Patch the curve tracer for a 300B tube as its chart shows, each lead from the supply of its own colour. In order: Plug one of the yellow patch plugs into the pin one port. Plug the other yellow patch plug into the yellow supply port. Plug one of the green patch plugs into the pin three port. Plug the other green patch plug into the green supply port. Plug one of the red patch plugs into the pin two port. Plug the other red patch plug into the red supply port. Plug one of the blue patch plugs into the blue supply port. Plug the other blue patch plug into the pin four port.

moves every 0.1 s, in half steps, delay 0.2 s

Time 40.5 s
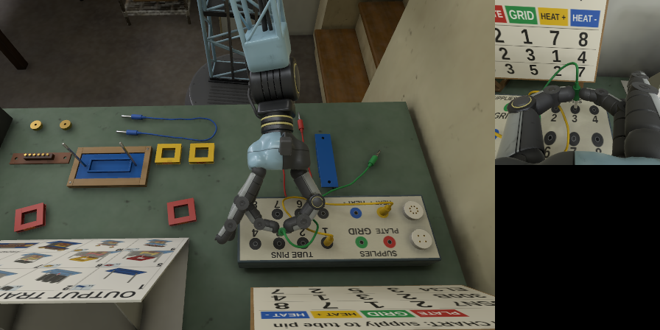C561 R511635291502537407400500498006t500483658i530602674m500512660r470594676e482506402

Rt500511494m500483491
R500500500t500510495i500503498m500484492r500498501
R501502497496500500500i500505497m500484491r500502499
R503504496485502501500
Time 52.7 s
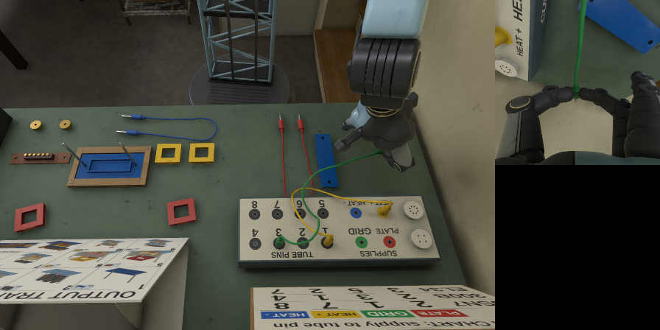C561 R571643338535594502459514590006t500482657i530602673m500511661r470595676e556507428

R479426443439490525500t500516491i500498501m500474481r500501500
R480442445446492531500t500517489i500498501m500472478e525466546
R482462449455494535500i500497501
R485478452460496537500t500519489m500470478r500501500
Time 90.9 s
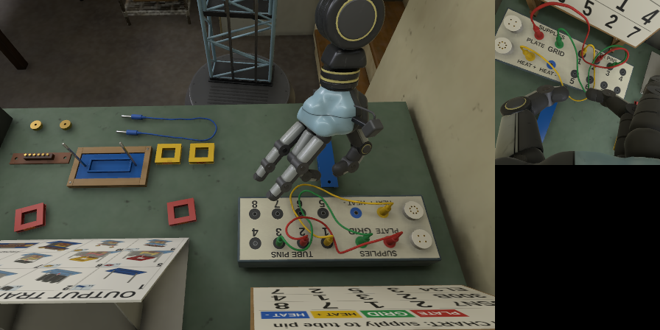C561 R531632318502587451408483466027t500474658i530623658m500524660r470625657e488483413

R387504560503452512500
R388504559503454514500
R389506560503454516500i500503497
R389508560504454518500
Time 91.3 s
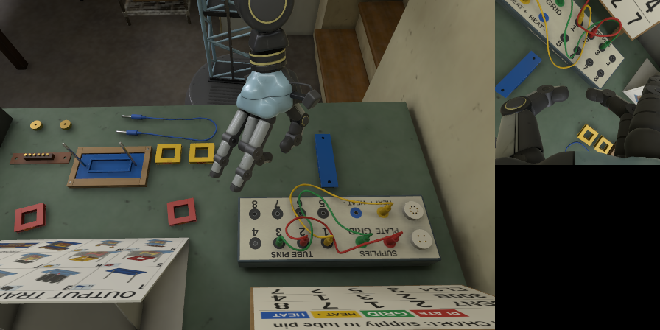C561 R508632330512589455427477436027t500474658i530623659m500524660r470625657e471475419

R391510560504454518500
R391510560505454520500
R388510559506454522500e504482513
R395510558507454523500e512484510
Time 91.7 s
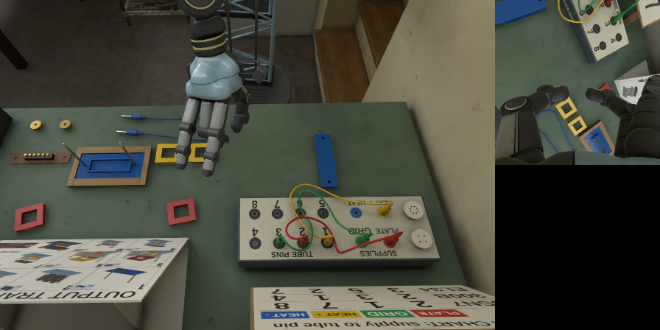C561 R485633343515591461456471415027t500474658i530622659m500524660r470625657e461469425

R396510557508456525500e510490506
R394512556510456526500
R392512557512454525500
R396512555512454525500
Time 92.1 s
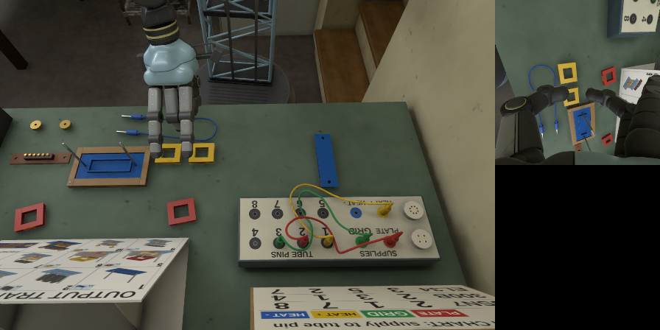C561 R462635356511595470492471405027t500474658i530622659m500524660r470625657e459466428

R394512556513454527500
R395512558515454526500
R404518553517456525500
R414532546517462521500
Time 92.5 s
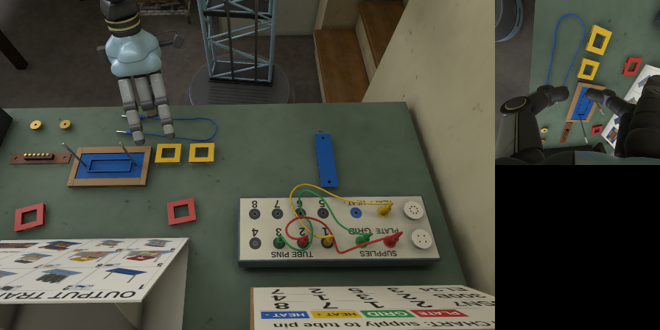C561 R439638368502598480530481407027t500474658i530622659m500524660r470625657e458466428

R436544533512472516500
R466548517507486510500
R491536504
R502518499
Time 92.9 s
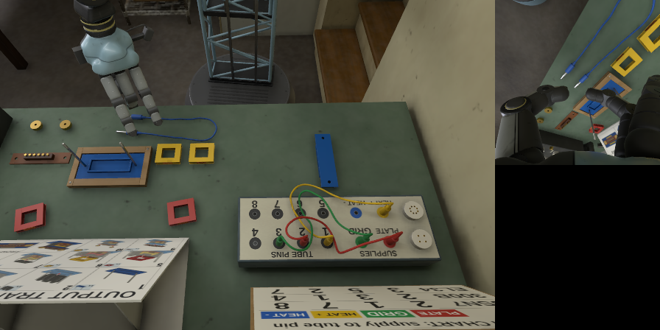C561 R420644378493599490556496418027t500474658i530622659m500524660r470625657e456471425

R502504499
R500500500500500500500
hold
R503510501493500503500
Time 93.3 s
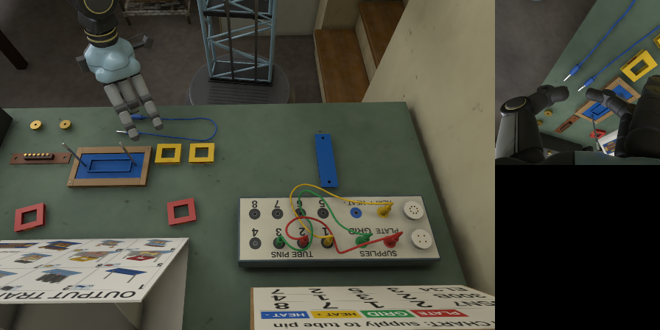C561 R419649379491599491558498419027t500474658i530622659m500524660r470625657e456474422

R504526505481502507500
R504542509474502510500
R503564510474502510500
R505578506478500509500
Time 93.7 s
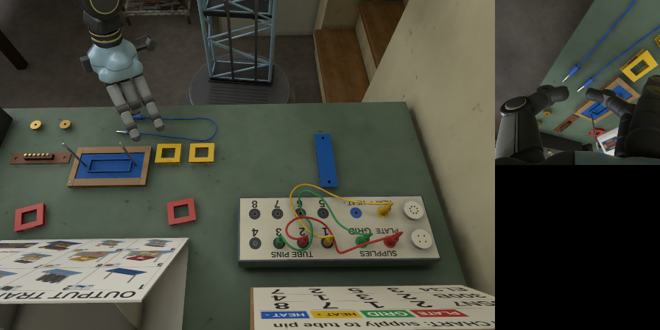C561 R420651379488598486558495419027t500474658i530622659m500524660r470625657e452475423

R505568502487500504500
R503546501
R501522502
R501508502
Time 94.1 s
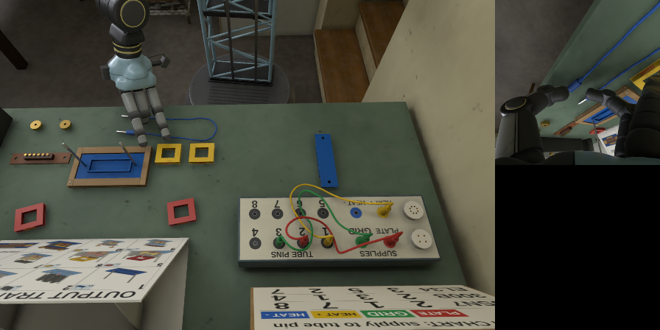C561 R420665380482594472558487420027t500474658i530622659m500524660r470625657e436486421

hold
Rt500498502
Rt500500502i500502498m500498500
Rt500503501m500495500
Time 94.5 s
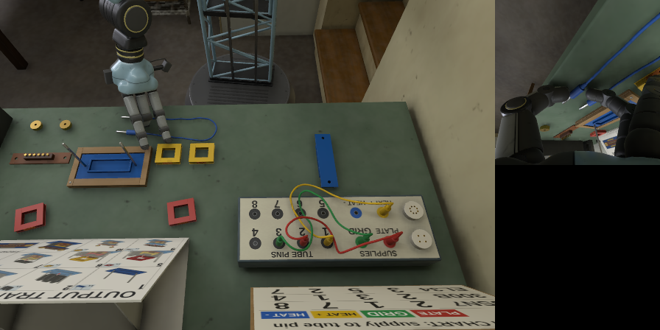C561 R420667380482594472558487420026t500475656i530622659m500524660r470625657e435488421

hold
Rt500503501i500503497m500495500
Rt500502501m500495500
Rt500502501m500495500
Rt500502501m500501500
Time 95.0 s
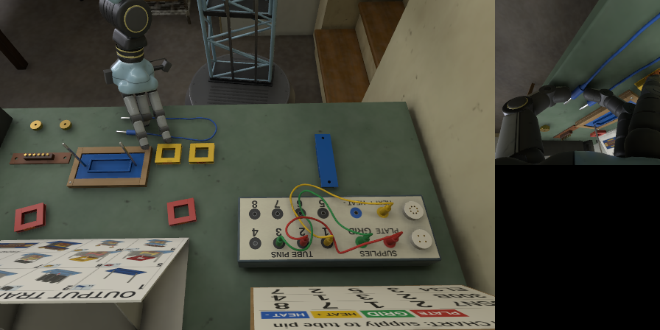C561 R420667380482594472558487420019t500477657i530621660m500520660r470625657e435488421

Rt500503501
Rt500502500i500503497m500493497r500499501
Rt500508496i500500499m500481490r500496504
Rt500514492i500497503m500472483r500493506
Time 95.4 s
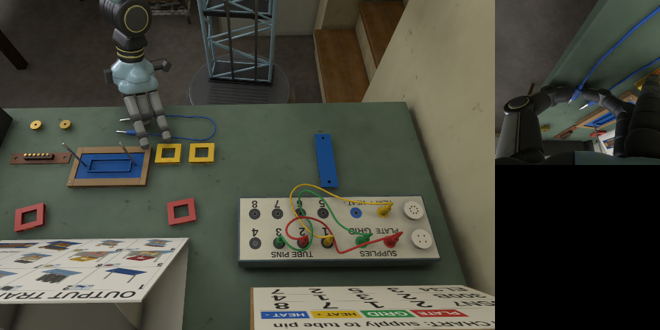C561 R420667380482594472558487420015t500479657i530621660m500517660r470625657e435488421

Rt500515491i500494505m500476484r500493506
Rt500517490i500494505m500475484r500492506
Rt500518490i500493505r500492506
Rm500474484r500492506
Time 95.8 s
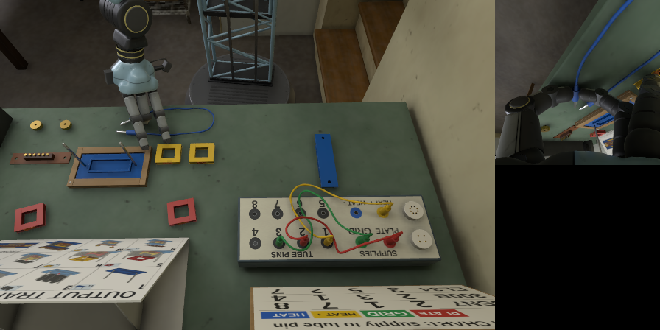C561 R421667380482594471558486420007t500481656i530617664m500512658r470619662e435488421

Ri500496503r500492505
Ri500495503r500492505
R499500498r500492505
R499482498t500518489i500498501r500492505
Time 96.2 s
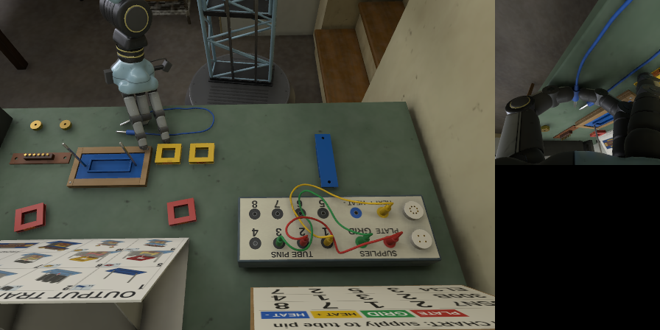C561 R421667380482594471558486420006t500482657i530610669m500512659r470611668e434488421

R504458500t500518488i500496502r500492504
R525432501496502497500t500515490i500495503m500479486r500494503
R551424504496506495500t500511492i500492504m500483490r500493503
R586442507492512493500t500508495m500489494r500494503
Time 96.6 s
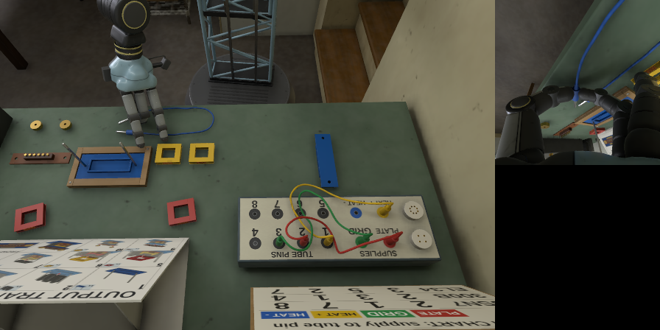C561 R421663380483594471558486420006t500482658i530606671m500511660r470600674e436485422

R615466508490514489500t500510494m500486492r500496502
R629480509488516490500t500512492i500497501m500483489e528484502
R629480509488516488500t500513491m500480487r500500499e528490498
R630480510489516487500t500515490i500498501m500478485r500501499e530492494
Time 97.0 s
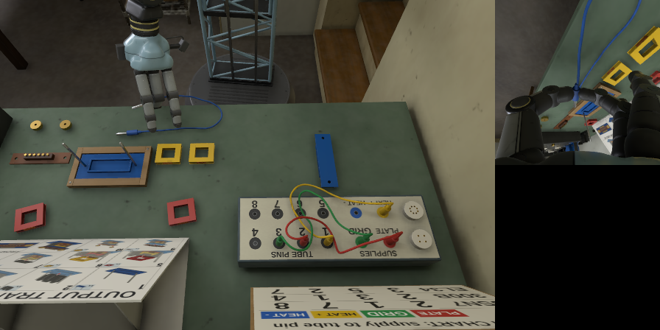C561 R434652381485593468552480417006t500482658i530598675m500512660r470594677e443473427

R630478510489514487500t500517489i500498501m500475483e532492493
R628480511489514487500t500518488m500474482e535498490
R627480510489514486500t500520487m500472481e537502489
R629480509489516486500e541504484
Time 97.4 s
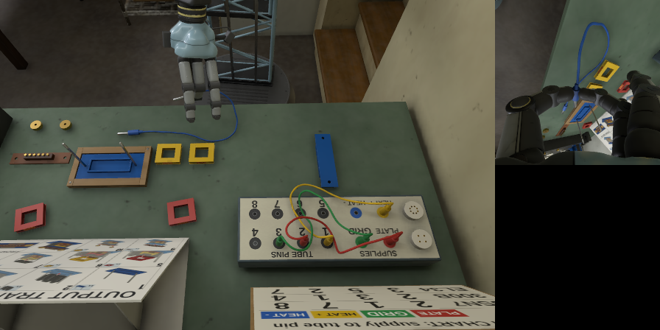C561 R465647383488591461539468414006t500482658i530596676m500512660r470593677e450471426

R627480510489514487500e545508483
R629478509489514487500e549508483
R629480509490514485500
R628480511490514485500
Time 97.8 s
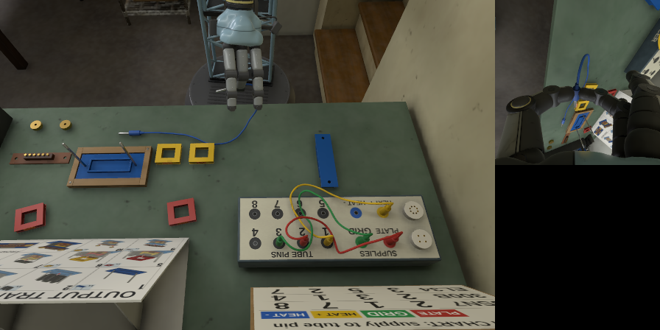C561 R492642385492589454525457413006t500483658i530595677m500512660r470594677e460472423

R627480510489514486500e559514480
R629478509489514486500e562518481
R623476502488516484500e563520483
R610472480481522485500e565524482
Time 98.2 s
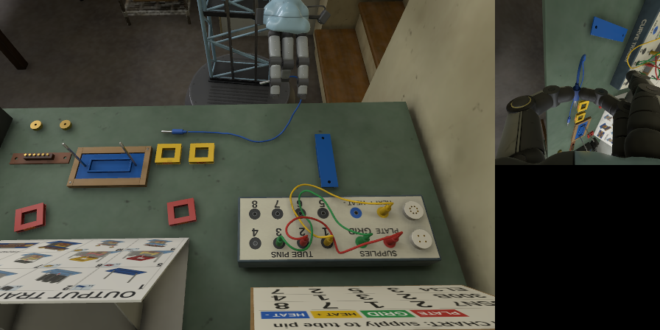C561 R519638386496586448511449415006t500483658i530595677m500512660r470594677e473474419

R590466452472528484500t500518488i500499500m500473482e560530482
R557462421463534483500t500519487m500472481e546536480
R527460400457538481500m500471480e532540478
R511458390456536477500e515540477
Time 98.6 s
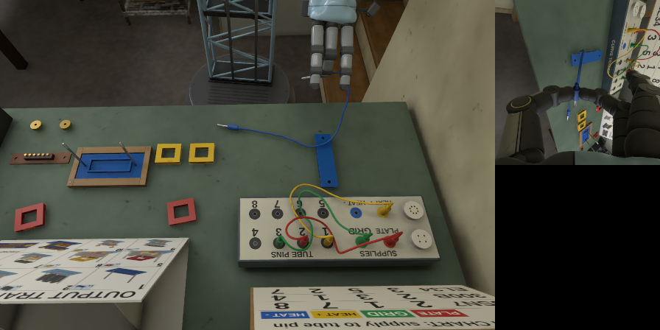C561 R543631382495578438491438422006t500483658i530594677m500512661r470594677e486479416

R509460387457532472500i500501500e504544476
R511464386460526464500e485548474
R509470382462522454500
R508480378467516445500
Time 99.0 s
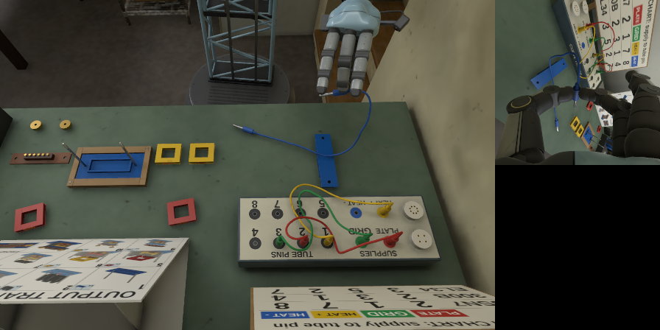C561 R547622359488558420462423450006t500483658i530594677m500512661r470594677e490487411

R507488377474510437500
R507494377479504430500e409574473
R506498379484500426500e392588475
R505504382491496422500
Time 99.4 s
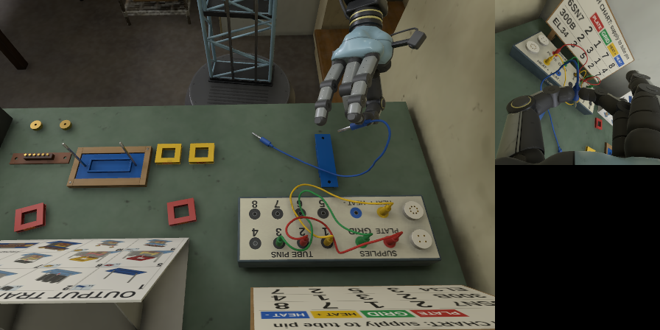C561 R551617334495542410428435474006t500483658i530595677m500512661r470594677e482498405

R505510391494492423500
R500534418496490437500
R496560451499492456500
R496572482498494479500
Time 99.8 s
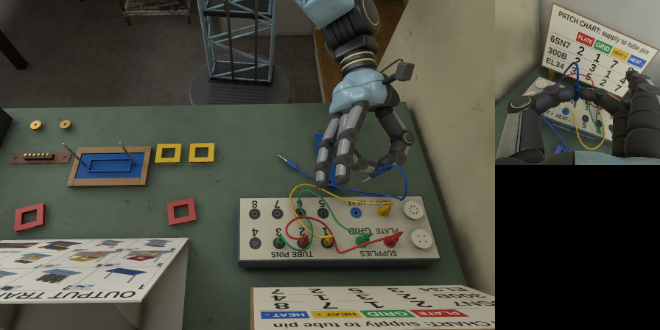C561 R553618309515533407404481478006t500483658i530595677m500512661r470594677e461518401

R495570504498496492500
R492556520
R490540525t500517488i500498500m500475483r500499500
R494520519t500514492i500496501m500477486r500495502
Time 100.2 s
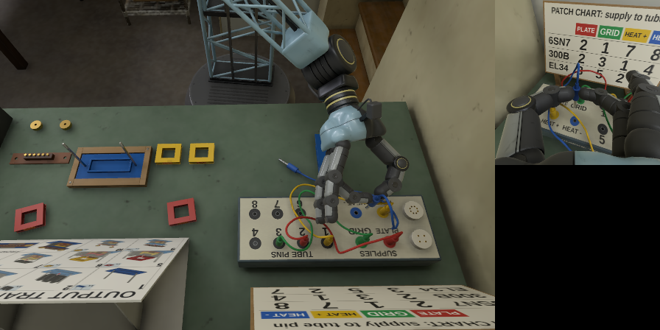C561 R553631303524529407403500475006t500483658i530595677m500512661r470594677e454537400

Rt500511494i500496501m500482490
R501500502t500510495i500499501m500483491r500499501
Rt500511494i500501500m500483490r500502499
hold
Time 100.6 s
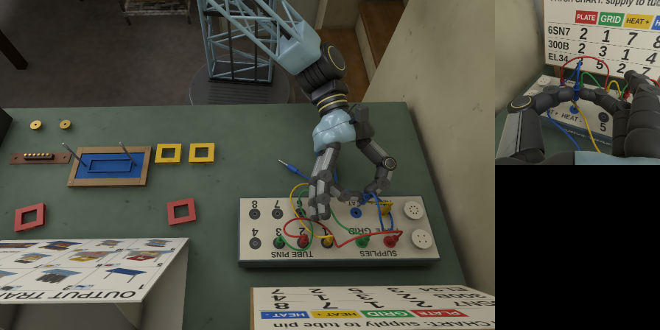C561 R552636307525528407403500474005t500482659i530591677m500511661r470591678e452541400

Ri500502499r500503499
hold
hold
hold
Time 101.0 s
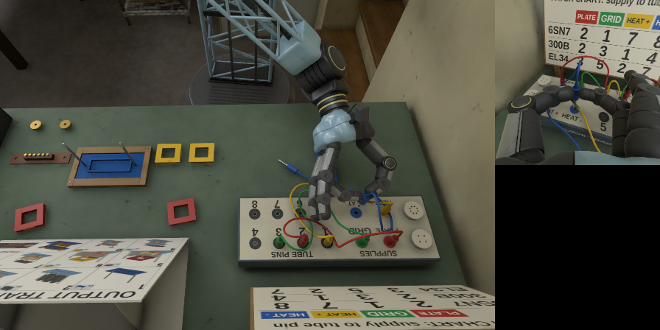C561 R552636307525529407403500474005t500482659i530592677m500511661r470592677e452541400

R505510496494500505500
R507520492486500509500
R506524495490500507500t500512493i500501499m500482489
R499520498t500514492m500479487
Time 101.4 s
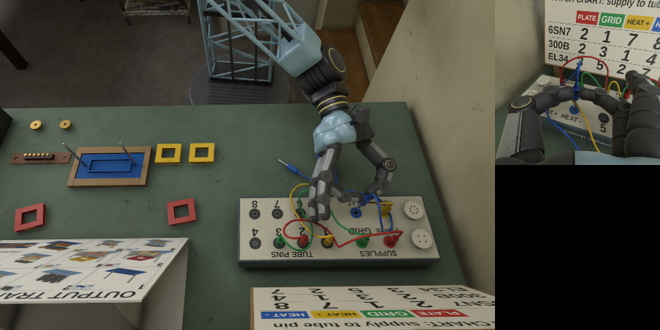C561 R553637307525526407404497474005t500482659i530594677m500511661r470594677e453542400

R498516501i500500499m500480487
R500516500503500501500t500511494i500499501m500483490r500499500
R498514501512500506500i500500501
R495510504522502509500r500500499
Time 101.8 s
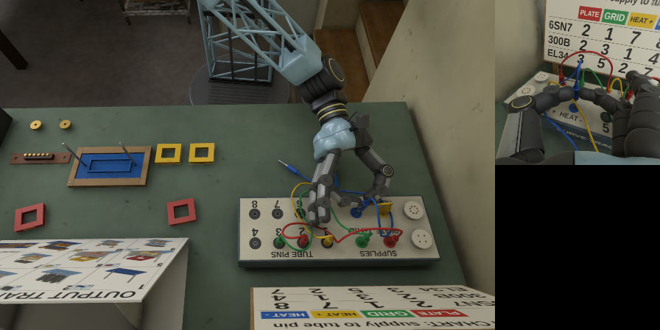C561 R553641306524524406404494474005t500482659i530594676m500511661r470594677e456546399

R495506504517502507500t500512493m500482489
R497510504508500503500t500515491m500479486r500502499
R498514501t500517490i500500499m500477484
R498514501t500518488m500474481
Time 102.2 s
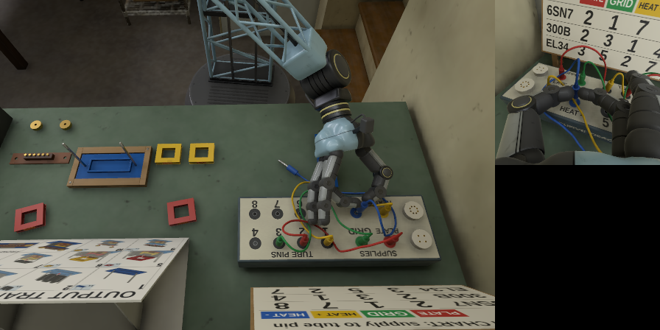C561 R553644307522535409404493474005t500482660i530594677m500511661r470593676e458541399

Rt500520487m500471479
Rt500522485m500469476
hold
hold
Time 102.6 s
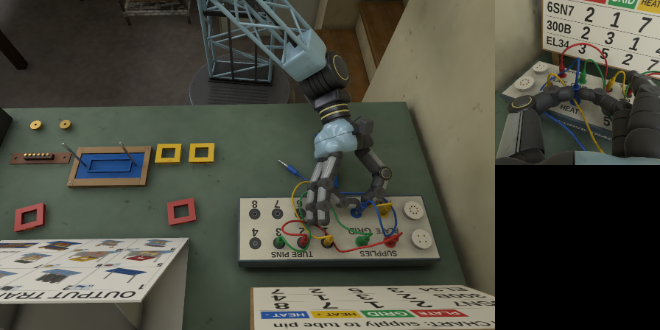C561 R553645307522535409404492474005t500482660i530594676m500511662r470594676e458542399

R497506499513502505500t500520487i500503499m500472479r500503499
R497504499527504509500t500511492i500512494m500485488r500513493
R498498496533504508500t500501497i500522488m500501496r500525485
R500492496535504508500t500497499i500521487m500507499
R499486494534504510500t500496499i500516489m500508499r500518487
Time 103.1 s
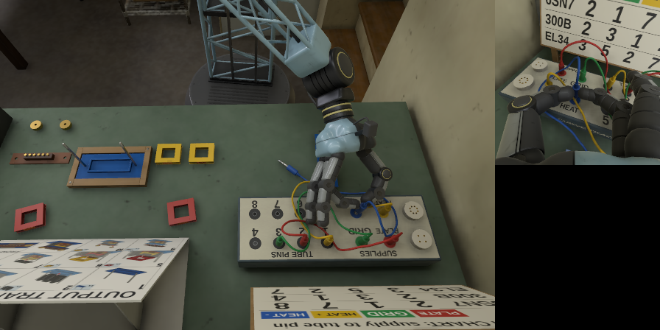C561 R553645307520543412404491474005t500482660i530598675m500511662r470598675e460536398

R503482496532502511500i500512491r500513489e548422508
R505482496531502509500t500497499m500503500r500507494e554428510
R502484495529502510500t500499500r500503498e548446508
R502484495527504509500e537462507
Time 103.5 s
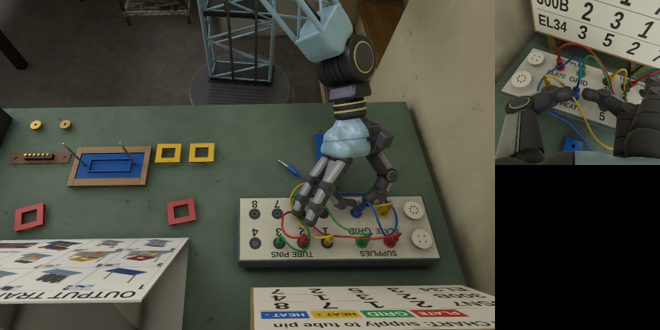C561 R552644306515562423404491474014t500480658i530619662m500517660r470620660e468521399

R501488497527504509500r500499501e526480503
R503488496526502507500t500501500e516492501
Re509498500
hold
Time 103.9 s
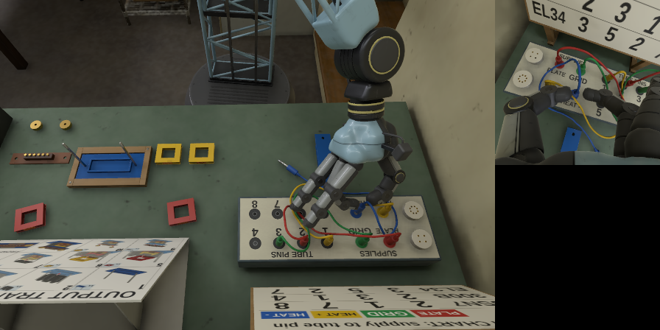C561 R552641305508578438404490474017t500479658i530624657m500519660r470625657e475513401

R498500501503500501500
hold
hold
Rt500502500m500498500
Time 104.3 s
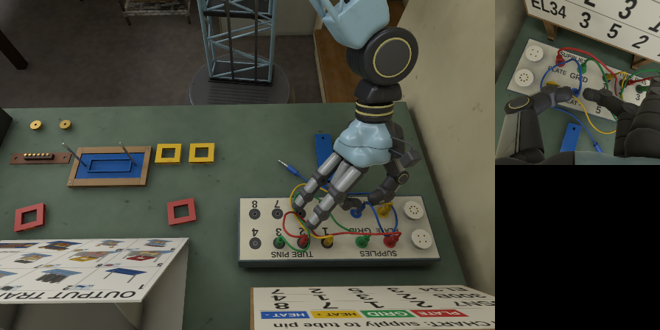C561 R553640305507582444404490474016t500479657i530625657m500519660r470625657e477513401

R497500499t500504500m500495500
Rt500504500
Rt500504500m500495500
Rt500503500m500495500
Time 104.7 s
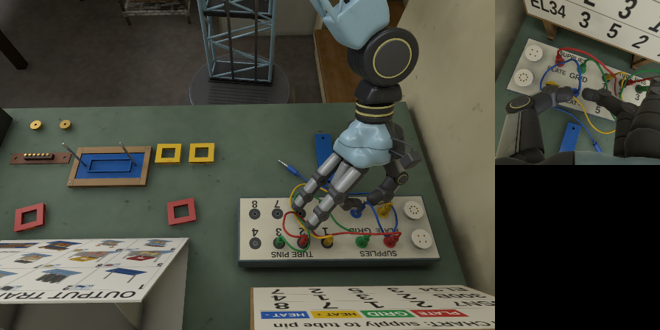C561 R552640305507583444404490474011t500481657i530625657m500516660r470625657e477513401

R500502500t500503500m500495500
R499508498t500503500m500495500
R499516498t500504500m500495500
R500522500t500499500m500495500
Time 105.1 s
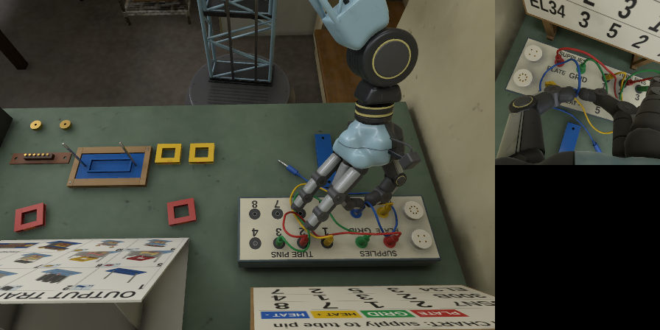C561 R552641305507583444404490474003t500484658i530625657m500511660r470625657e476513401

R500528500t500503498i500499501m500494497r500499501
R497532499t500510494i500496504m500484490r500494505
R497536499t500517490i500493506m500475482r500493506
Rt500519489i500491507m500472480r500492506
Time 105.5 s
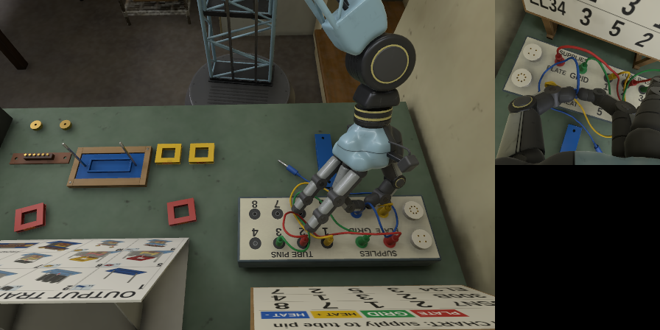C561 R553643305507582444404490474001t500485657i530624657m500509659r470624657e477515400

R497518499i500491507r500492506
Rt500518489i500494505r500492506
Ri500497502r500492505
R496516497r500492505
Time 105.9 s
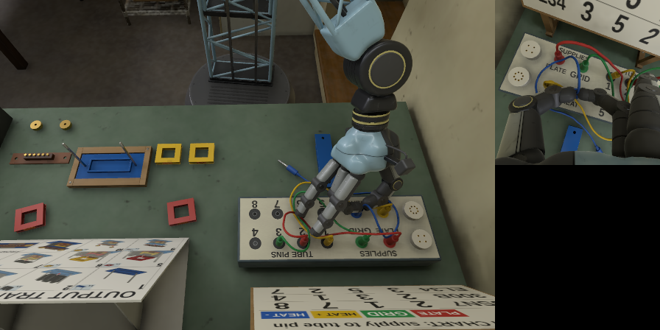C561 R553646305507583444404490474001t500486657i530611668m500510659r470615665e477517400

R496522497i500499501r500492505
R496528497i500497502r500492505
Rr500492505
R496528497i500498501r500492504
